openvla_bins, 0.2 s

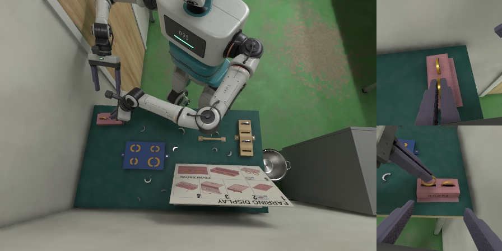R -401 -178 860, -12 87 48, -99 -15 3, 96. L -377 -50 863, -66 24 72, -2 -96 30, 6. Base. Camera 892, 2 -29 -96

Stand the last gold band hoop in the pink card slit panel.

128 128 128 128 128 128 191 128 129 130 128 128 128 0 128 128 128
